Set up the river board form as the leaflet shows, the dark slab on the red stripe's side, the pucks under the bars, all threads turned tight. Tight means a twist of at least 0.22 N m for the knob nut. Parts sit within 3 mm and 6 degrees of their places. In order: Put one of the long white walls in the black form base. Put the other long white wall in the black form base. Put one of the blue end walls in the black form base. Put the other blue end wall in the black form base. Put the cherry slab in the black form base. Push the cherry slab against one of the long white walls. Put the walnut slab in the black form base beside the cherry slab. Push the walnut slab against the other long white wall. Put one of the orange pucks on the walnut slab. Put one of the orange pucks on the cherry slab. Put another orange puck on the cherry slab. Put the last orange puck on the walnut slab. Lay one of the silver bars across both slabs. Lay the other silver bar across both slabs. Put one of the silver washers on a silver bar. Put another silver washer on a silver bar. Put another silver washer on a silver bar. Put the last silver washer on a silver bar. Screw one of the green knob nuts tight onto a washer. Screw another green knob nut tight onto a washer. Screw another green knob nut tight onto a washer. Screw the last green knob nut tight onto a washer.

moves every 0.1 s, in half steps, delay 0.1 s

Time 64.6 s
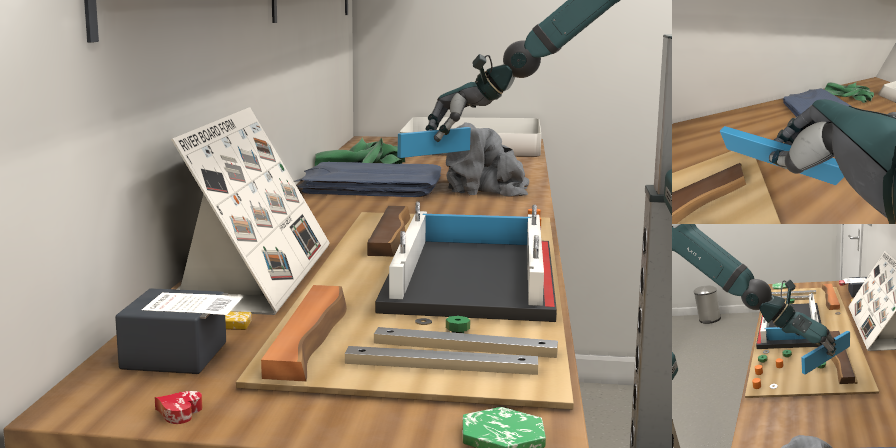C513 R553572753449581470449500586007t515534624i521555626m505557626e665483719

B560500502
B563500502
B566500503
B567500503
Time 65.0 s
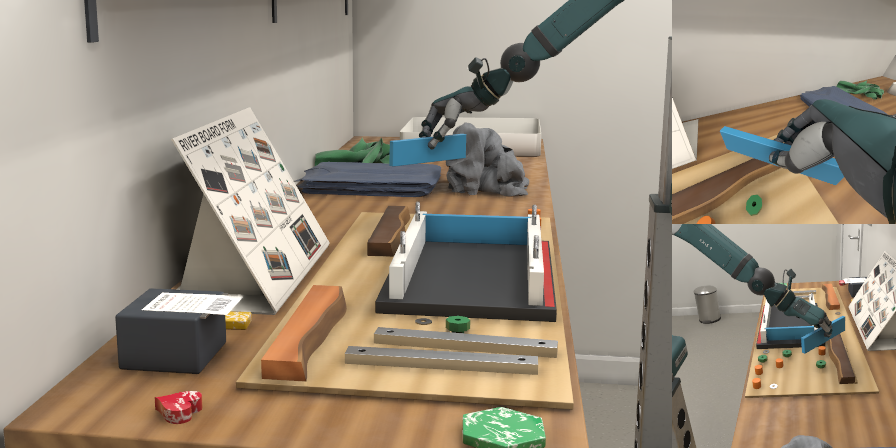C513 R547572727449581470449500586007t515534624i521555626m505557626e659483693

B568500503
B570500502
B572500503
Rt503514496m500495498 B573500503
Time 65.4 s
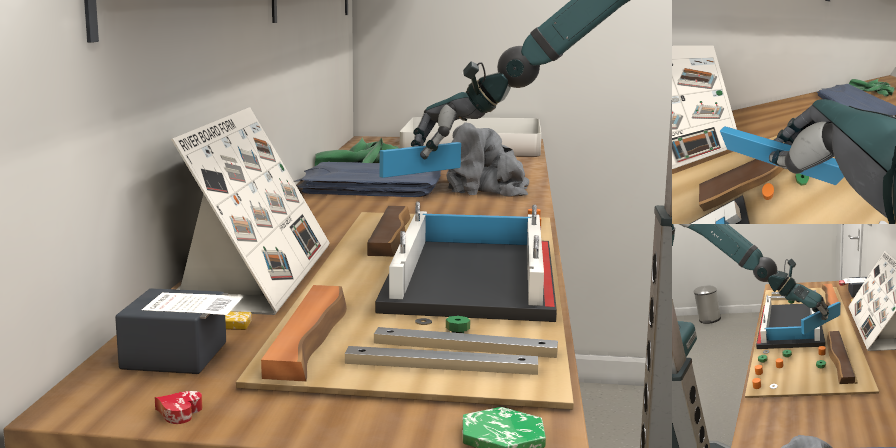C513 R540572697449581470448500586007t515534624i521555626m505557626e653483664

B575500503
B575500503
B575500503
B576500503
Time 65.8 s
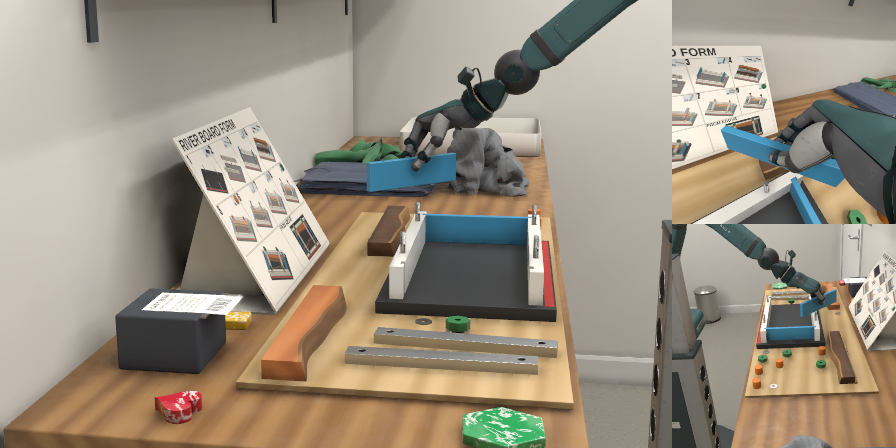C513 R533572664450581469448500585007t516534624i521555626m505556625e646483632

B577501503
B577501503
B576500501
B576500500
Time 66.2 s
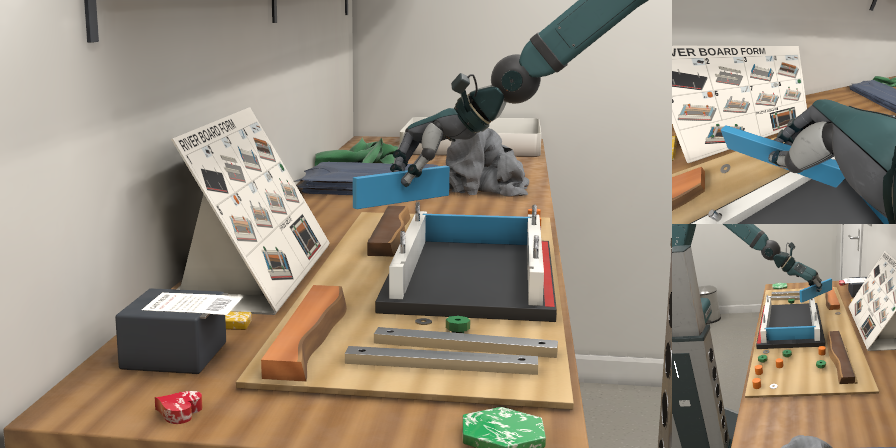C513 R526573630450581469447500585007t516534624i521555626m505556625e639483599

B575500502
B575500503
B574500503
B573500503
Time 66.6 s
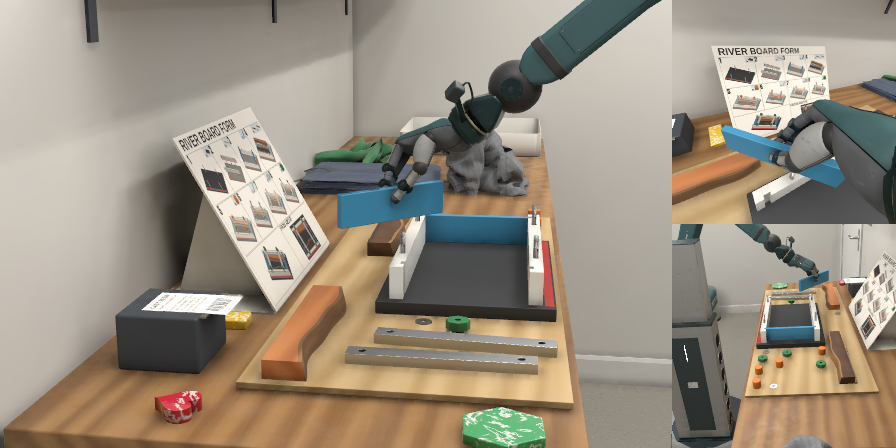C513 R520573597450581469446500584007t516534624i521555626m505556625e633483567

B571501503
B570501503
B568500501
B567500500
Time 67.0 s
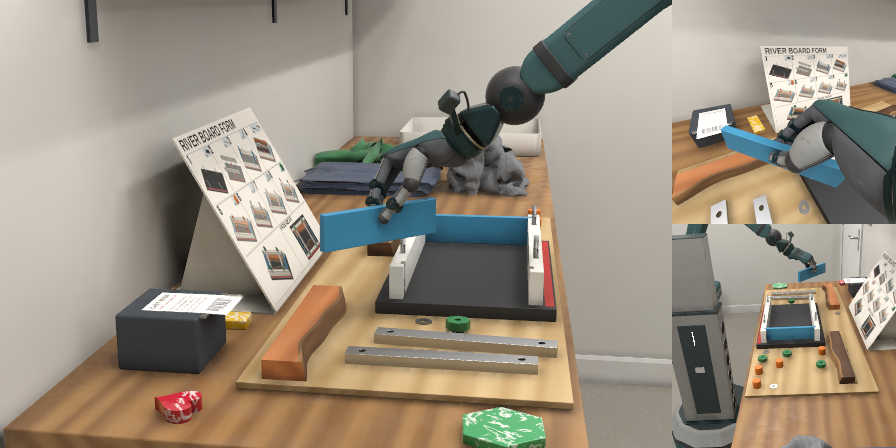C513 R514573565450581468445500584007t516534624i521555626m505556625e627483536

B565500502
B562500503
B560500502
B557500502
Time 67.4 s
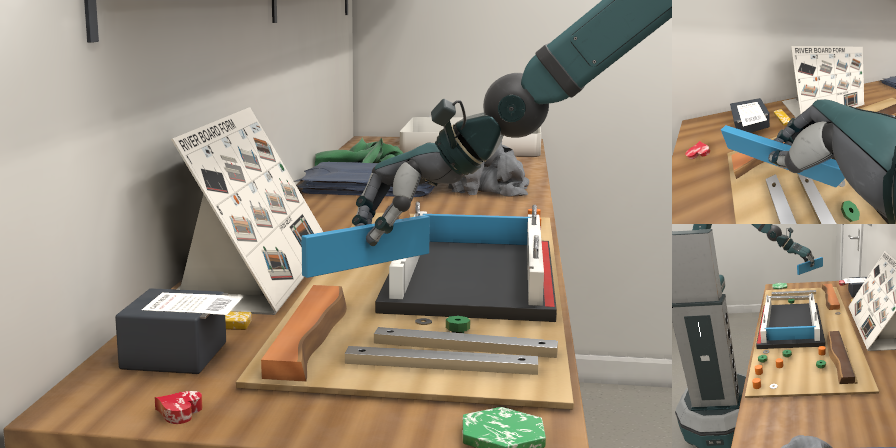C513 R509573537450581468445500584007t516534624i521555626m505556625e622483508

B555500502
B552500502
B549500502
B546500502
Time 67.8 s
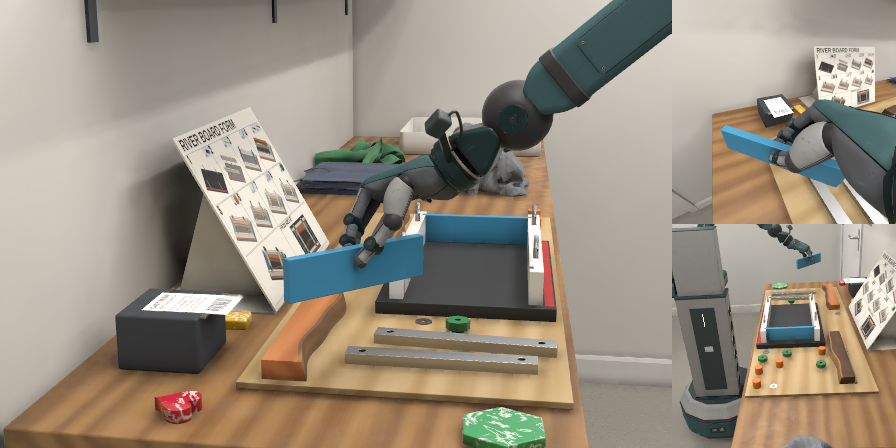C513 R505572512451581468445500583007t516534624i521555626m505556625e618483484

B543500502
B539500502
B536500502
B533500501
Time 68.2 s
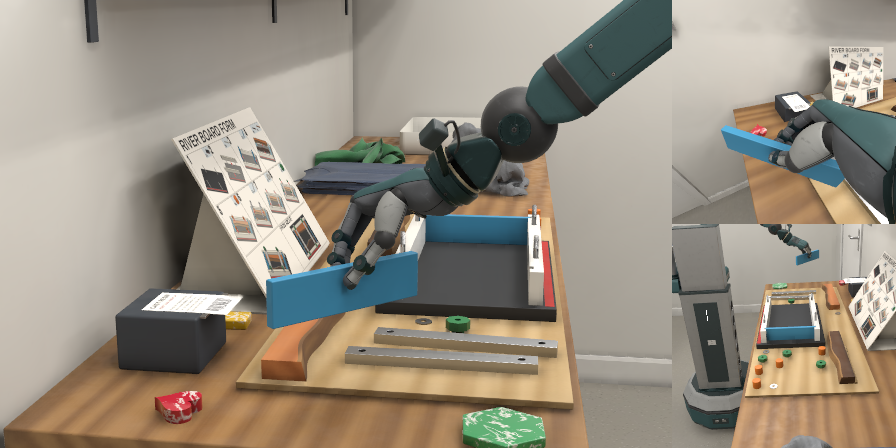C513 R501572493451581467444500583007t516534624i521555626m505556625e615483465

B529500501
B525500501
B522500501
B518500500
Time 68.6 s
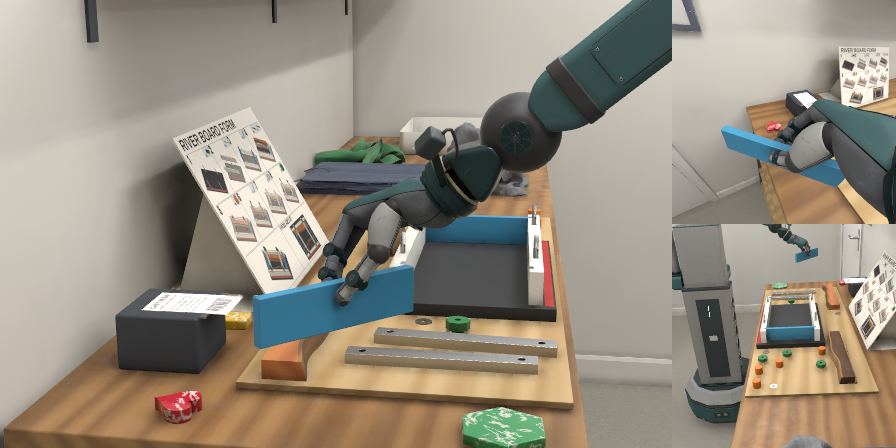C513 R499572480451581467444500583007t516534624i521555626m505556625e613483452

B514500500
B510500500
B506500500
hold
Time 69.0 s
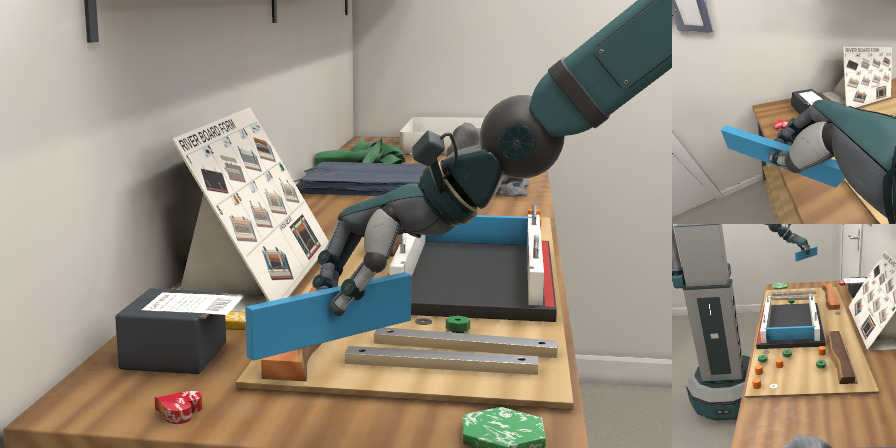C513 R498572473451581467444500583007t516534624i521555626m505556625e612483446

B500500493
B500500482
B500500469
R500500500 B500500458
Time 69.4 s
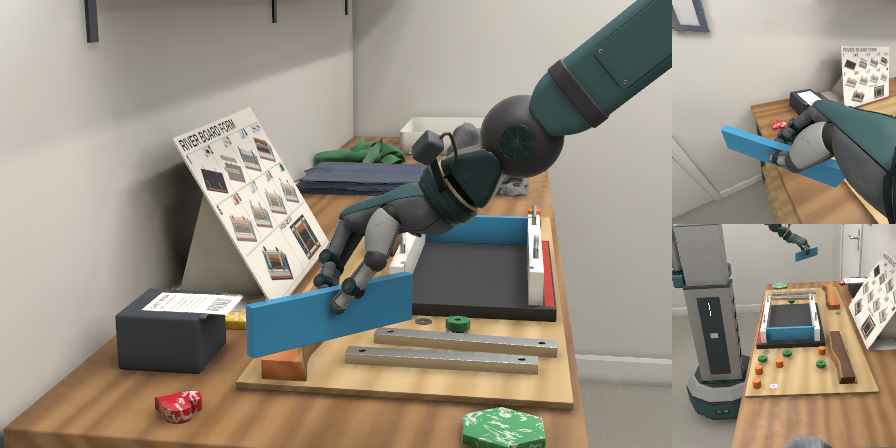C513 R499572476450581468446500584007t516534624i521555626m505556625e612483446

B500500447
B500500439
R500498500 B500500432
R501498503500500500500 B500500427
